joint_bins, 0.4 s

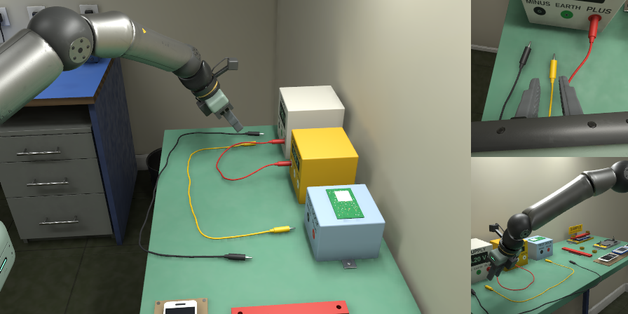R joints -45 62 14 59 -50 42 -112, 579 566 71, 53 13 -84, 24 -97 0, 24. Torso joints 526. Base. Camera 517 -471 624, 5 84 -53, 100 -7 -1

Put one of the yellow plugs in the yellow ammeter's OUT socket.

129 134 129 121 129 128 125 49 128 128 128 128
